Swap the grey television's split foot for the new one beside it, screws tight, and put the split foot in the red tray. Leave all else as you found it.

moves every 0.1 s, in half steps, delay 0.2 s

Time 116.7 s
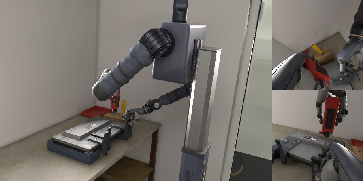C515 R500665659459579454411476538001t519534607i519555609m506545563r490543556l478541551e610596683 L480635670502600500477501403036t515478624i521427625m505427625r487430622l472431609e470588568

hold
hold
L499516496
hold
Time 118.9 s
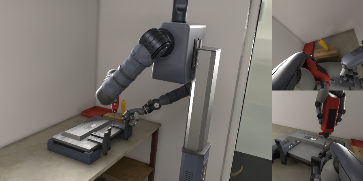C515 R500665659459579454411476538009t519528607i518560609m506545564r490542556l478541551e610596683 L480635670503600500506500400036t516478624i521427625m504427625r487431622l472431609e474593566

Rm500500504l500500503 L498488499500478500500
Rm500500503r500500502 L499486497500478500500t496472491m501509497r501508498
Rr500500502l500500502 L503492499499480502500t502472492i500515496
Rm500500501r500500502 L502492501499486502500
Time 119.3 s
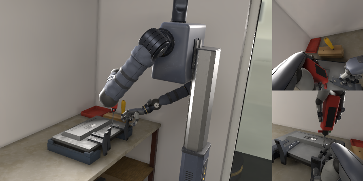C515 R500665659459579454411476538016t517525607i517569608m506544573r490540562l479539557e610596683 L480634670503600501526500403036t506479623i521429625m504426625r487428622l472431609e478596566

Rr500500502l500500502 Lt505472492i500514496m500509498r500509497
Rr500500502
Rr500500502 Lt505471492
Lr501507498
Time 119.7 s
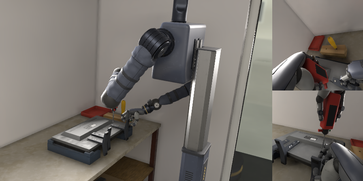C515 R500665659459579454411476538016t517525607i517569608m506543574r490540565l478539559e610596683 L480633670502600501534500406036t508479623i521429625m505427625r487429622l472431609e480597567

hold
Lt505471492
L502500501
hold
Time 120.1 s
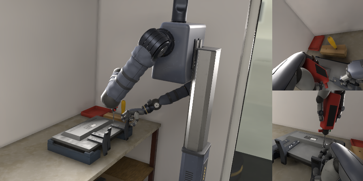C515 R500665659459579454411476538016t517525607i517569608m506543574r490540566l478539559e610596683 L480633670502600501533500406036t509479624i522429625m505427626r487429621l472431609e480597567

Lt505471492
hold
hold
R506488506 L505488497500508500500
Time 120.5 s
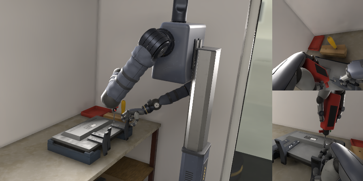C515 R500665659459579454411476538016t517525607i517569608m506543574r490540566l478539559e610596683 L480633670502600501533500406037t512479624i522428625m505427626r487429621l472431609e481597567

R512476515 L510480495500518500500t504471491i499516495m499509497
R517468518 L513484492500526500500
R519466519 L516492491503532499500
R516470516 L518496489503536499500
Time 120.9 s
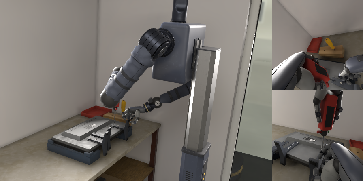C515 R501663661459579454411476538016t517525607i517569608m506543574r490540566l478539559e612594684 L481631669502600501527500404037t513479624i522428625m505427626r487430621l472431609e479596567

R513476513 L518498489501538498500
R509482510 L516498491501536498500t504471492i499517496
R508488507 L514498490500534500500
R506490506 L513498492502528501500
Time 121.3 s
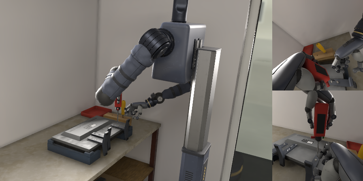C515 R504656665459579454411476538016t517525607i517569608m506543574r490540566l478539559e616589688 L486630667503600501498501400037t514479624i521428625m504427625r487430621l472431609e474593564

R504490506 L508498494503518499500
R503494503 L506504496501510498500
L503508499500506500500
hold
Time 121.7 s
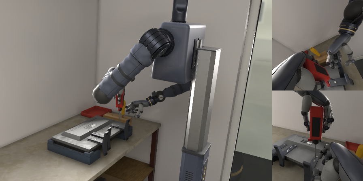C515 R506654666459579454411476538016t517525607i517569608m506543574r490540566l478539559e618587689 L488631666503600502480502402036t515478624i520427625m504427625r487430621l472431609e471591563

hold
hold
L501498498
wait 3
L498498499499500504500
L498498499497500508500
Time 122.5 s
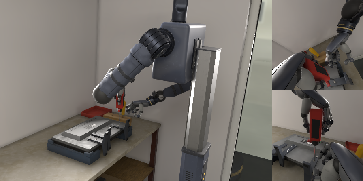C515 R506654666459579454411476538016t517525607i517569608m506543574r490540566l478539559e618587690 L488632666503600501478502402036t515478624i520427625m504427625r487430621l472431609e471591563

hold
L500496500
hold
hold
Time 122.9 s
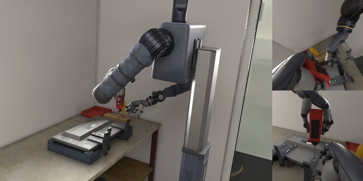C515 R506654666459579454411476538016t517525607i517569608m506543574r490540566l478539559e618587690 L488632666500600500478500402036t515478624i520427625m504427625r487430621l472431609e471591564

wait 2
L500504500
L498512499
L498518499
L498516499
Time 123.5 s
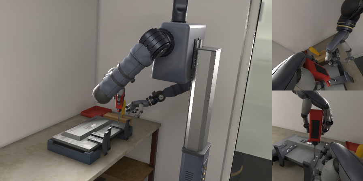C515 R506654666459579454411476538016t517525607i517569608m506543574r490540566l478539559e618587690 L488633666500600500478500402036t515478624i520427625m504427625r487430621l472431609e471591564

L501514498
L501516498
hold
R497500501 L499516497t501472491
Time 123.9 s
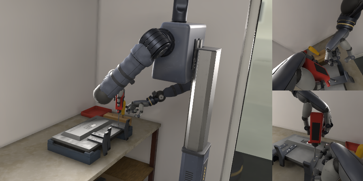C515 R506654666459579454411476538016t517525607i517569608m506543574r490540566l478539559e618587690 L487634666500600501478501402036t515478624i520427625m504427625r487431621l472431609e472591564

hold
hold
hold
hold
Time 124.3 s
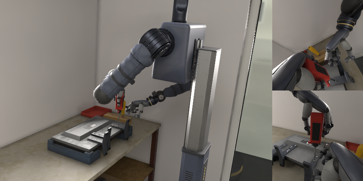C515 R506654666459579454411476538016t517525607i517569608m506543574r490540566l478539559e618587690 L488634666500600501478501402036t515478624i520427625m504427625r487431621l472431609e472591564

L499516497
hold
L499516496
hold
